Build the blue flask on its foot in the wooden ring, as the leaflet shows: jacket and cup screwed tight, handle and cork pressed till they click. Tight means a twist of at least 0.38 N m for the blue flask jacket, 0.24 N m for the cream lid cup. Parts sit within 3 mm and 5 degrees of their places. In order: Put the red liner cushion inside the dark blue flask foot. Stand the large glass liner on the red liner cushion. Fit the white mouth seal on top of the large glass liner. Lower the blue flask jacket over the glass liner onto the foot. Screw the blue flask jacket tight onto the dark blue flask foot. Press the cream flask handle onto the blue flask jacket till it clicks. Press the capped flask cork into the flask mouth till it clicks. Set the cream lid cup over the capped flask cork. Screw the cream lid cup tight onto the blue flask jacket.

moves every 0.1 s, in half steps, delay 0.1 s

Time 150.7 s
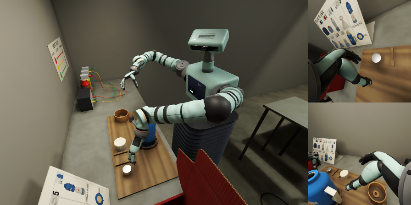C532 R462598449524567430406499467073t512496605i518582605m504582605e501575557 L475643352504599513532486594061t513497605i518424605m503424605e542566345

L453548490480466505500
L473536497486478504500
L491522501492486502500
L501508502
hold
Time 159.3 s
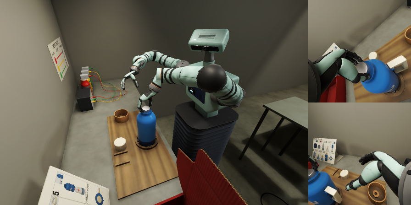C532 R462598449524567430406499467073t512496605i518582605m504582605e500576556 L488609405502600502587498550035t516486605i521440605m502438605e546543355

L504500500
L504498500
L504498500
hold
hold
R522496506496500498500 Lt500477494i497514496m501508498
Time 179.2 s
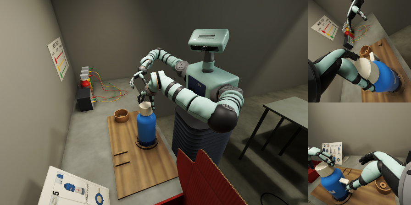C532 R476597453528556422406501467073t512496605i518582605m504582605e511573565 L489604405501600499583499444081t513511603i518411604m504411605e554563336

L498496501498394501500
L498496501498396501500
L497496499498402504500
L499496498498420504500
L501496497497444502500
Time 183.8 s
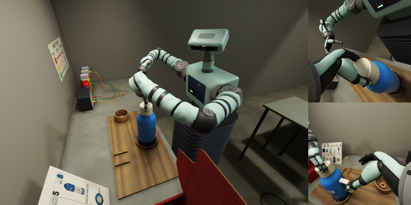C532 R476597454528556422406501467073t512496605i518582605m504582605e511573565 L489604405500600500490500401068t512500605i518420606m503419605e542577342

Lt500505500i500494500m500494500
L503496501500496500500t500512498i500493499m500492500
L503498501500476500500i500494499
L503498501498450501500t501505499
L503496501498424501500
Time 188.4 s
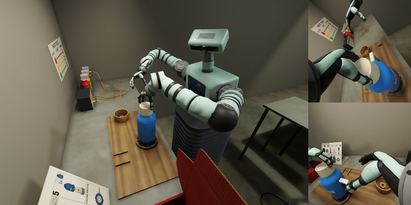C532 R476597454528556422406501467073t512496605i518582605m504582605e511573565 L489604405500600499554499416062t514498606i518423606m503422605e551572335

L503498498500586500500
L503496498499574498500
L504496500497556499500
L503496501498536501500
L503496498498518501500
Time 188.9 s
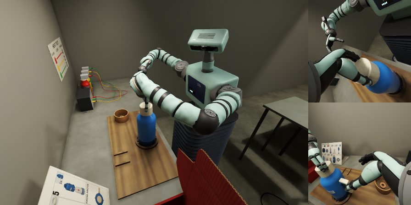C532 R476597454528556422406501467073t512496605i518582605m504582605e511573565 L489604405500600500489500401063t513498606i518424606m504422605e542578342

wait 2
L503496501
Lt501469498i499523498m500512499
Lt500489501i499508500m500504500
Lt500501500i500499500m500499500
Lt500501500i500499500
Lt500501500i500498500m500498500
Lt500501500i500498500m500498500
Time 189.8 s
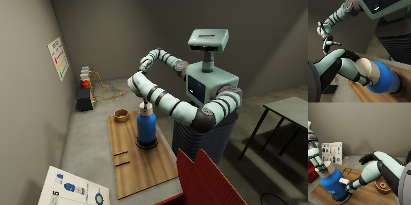C532 R476597454528556422406501467073t512496605i518582605m504582605e511573565 L489604404500600500484500401069t512502606i518421606m503420605e541577342

Lt500503499i500493500m500493500
Lt500506498i500492499m500491500
L503498501500496500500t500507498i500493499
L503498501500478500500
L504498500500454500500
L504498500500428500500i500497499m500499500
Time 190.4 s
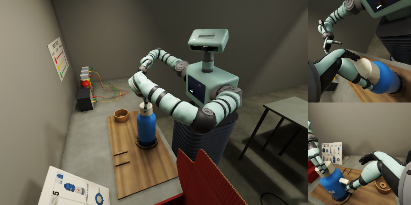C532 R476597454528556422406501467073t512496605i518582605m504582605e511573565 L489604405500600499497499400081t512509603i518413605m503411605e544577340

L503496501500410500500e548466467
L501496502501400502500
L502496503499398503500
L502496503499398503500
L499496503501398502500
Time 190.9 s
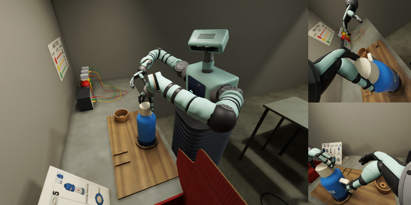C532 R476597453528556422406501467073t512496605i518582605m504582605e511573565 L489605405501600499575498434081t512510603i518411604m503410605e554564335

L499496503501398502500
L498496501499398503500
L497494499497404502500
L497494499497416502500
L500496500497438502500
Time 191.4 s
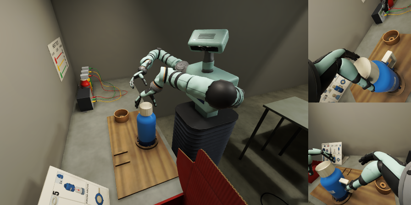C532 R476597454528556422406501467073t512496605i518582605m504582605e511573565 L488604406501600500598499520081t512510603i518411604m503410605e549547349

L502496499498458501500
L502496496498478501500
hold
L503496498
hold
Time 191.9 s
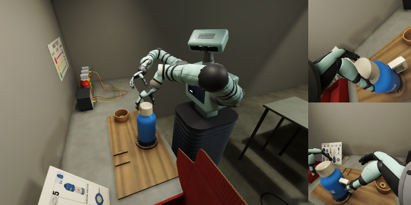C532 R476597454528556422406501467073t512496605i518582605m504582605e511573565 L488604405500600499589500545081t512510603i518411604m503410605e548542354

Lt500493501i500503501m500503500
Lt500491501i500505501m500505500
hold
Lt500494500i500505500m500505500
Lt500495500i500505500m500505500
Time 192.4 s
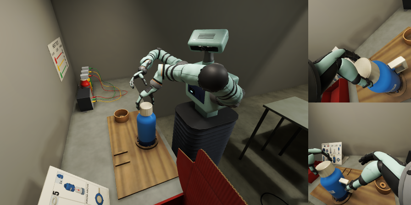C532 R476597454528556422406501467073t512496605i518582605m504582605e511573565 L488604406500600499589500545072t513501604i518417605m504416605e547542354

Lt500494500i500505500m500505500
Lt500499500i500505500m500505500
Lt500498500i500501500m500500499
Lt501481500i499510501m500505500
Lt502464495i499521500m500510500
L503496498500504500500t503453488i499530497m500516499
L503498498500520500500
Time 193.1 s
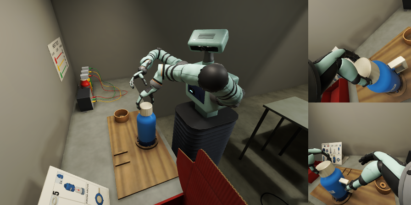C532 R476597454528556422406501467073t512496605i518582605m504582605e511573565 L488604406500600499589500545063t513496605i518421605m503420605e548543354

L504498500502542499500i499531496m501517498
L504498500502566499500
L505498497502586499500
L505498497502594499500
L506498499503596501500
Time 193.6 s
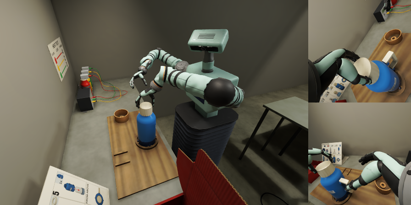C532 R476597454528556422406501467073t512496605i518582605m504582605e511573565 L489604406501600499600499490062t513496605i518422605m503420605e553556340

L506498499503596501500
L505498497502596499500
L503498498502586499500
L503498501502572499500
L503498501502556499500
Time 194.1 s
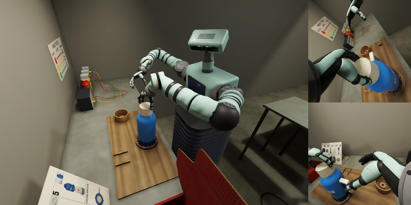C532 R476597453528556422406501467073t512496605i518582605m504582605e511573565 L489605405500600499559499419063t514496605i517422605m503420605e552570335

L504498500500544500500
L504498500500534500500t499455487i500531497
L504498502500526500500
L504498502500518500500
L504498500502512499500
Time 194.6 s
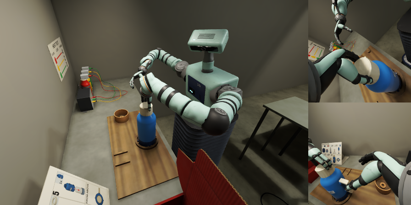C532 R476597454528556422406501467073t512496605i518582605m504582605e511573565 L489605405500600499528499404062t517496605i517422605m502421605e548574337

L504498500500510500500t496455487
L503498501500510500500
L503498501500510500500
L503498501500510500500
L503498501500510500500t495455487m503516499
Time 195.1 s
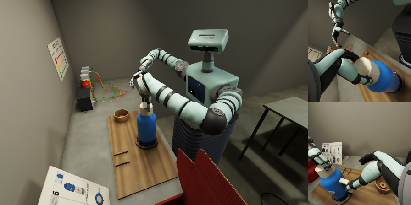C532 R476597454528556422406501467073t512496605i518582605m504582605e511573565 L489605405500600499521499402062t516496605i517421605m502421605e547575337

L503498501500510500500
L503498501500510500500
L504498500500510500500t494455487i501531497
L504498500500510500500
L503498501500500500500
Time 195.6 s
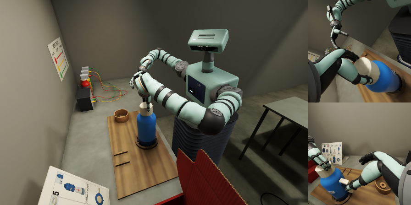C532 R476597454528556422406501467073t512496605i518582605m504582605e511573565 L489605405500600499516499401062t516496605i516421605m502421605e546575338

Lt492455487
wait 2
Lt492455487
Lt495463492i501525499m502513499
Lt496485499i501510501m501505500
L503498501500504500500t500501500i500499500m500499500
Lt500501500i500499500m500499500
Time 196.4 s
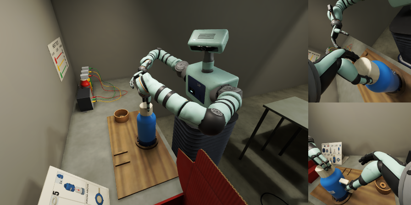C532 R476597454528556422406501467073t512496605i518582605m504582605e511573565 L489605405500600499518499402064t516497605i517421605m502420605e547575338

Lt499501500i500498500m500498500
Lt499501500i500498500m500497500
Lt499503499i500495500m500495500
Lt498511499i500492499m501492500
L502494499t498514497i501494499
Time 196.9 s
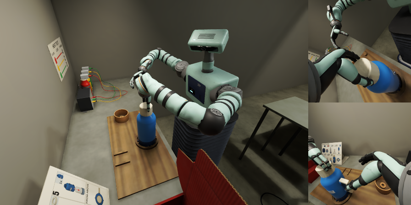C532 R476597454528556422406501467073t512496605i518582605m504582605e511573565 L489605405501600499517499401074t515502604i517415605m502415605e547575338

L502472499t498509498
L503448498500498500500t499501500
L504440479501482495500
L504446456504464486500
L505460441506450483500
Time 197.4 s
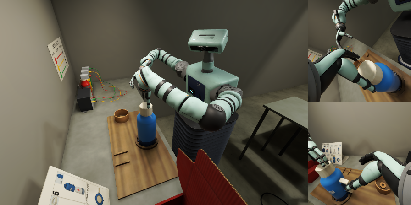C532 R476597454528556422406501467073t512496605i518582605m504582605e511573565 L489595402504600500526499403081t513511603i518411604m503410605e550568337

L504474435508442482500
L505482437512440481500
L505486441515440482500
L507488448518440483500
L506488450520440483500
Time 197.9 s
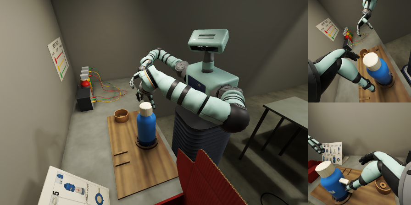C532 R476597453528556422406501467073t512496605i518582605m504582605e511573565 L490589386517597518573500432081t513511603i518411604m503410605e564565330

L507488452522440487500e556490481
L509488451525442488500
L512486449529444490500
L514486448531444494500
L513484444531444498500
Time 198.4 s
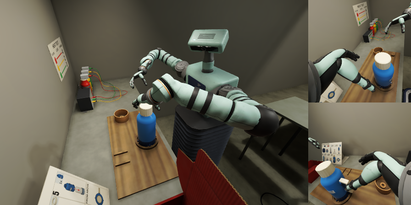C532 R476597454528556422406501467073t512496605i518582605m504582605e511573565 L492586373510586550598500481081t513511603i518411604m503410605e581564324

L515484438532446500500
L515480438530452503500
L515480438525460504500
L511484452518470503500
L507488468511482503500
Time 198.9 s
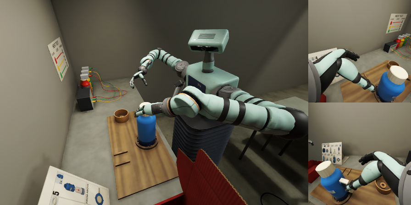C532 R476597453528556422406501467073t512496605i518582605m504582605e511573565 L494581356481569570597500526081t513511603i518411604m503410605e598564323

L505492485504492502500
L502496496
hold
hold
L504498502500500500500
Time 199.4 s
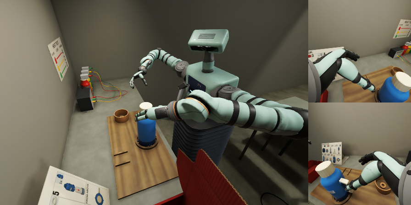C532 R476597453528556422406501467073t512496605i518582605m504582605e511573565 L495580353476567570595500532081t513511603i518411604m503410605e600564324

hold
hold
L501496502
hold
hold
hold
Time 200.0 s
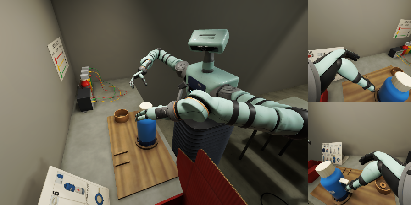C532 R476597453528556422406501467073t512496605i518582605m504582605e511573565 L495580353476567571595500532081t513511603i518411604m503410605e600564324

hold
hold
hold
hold
hold
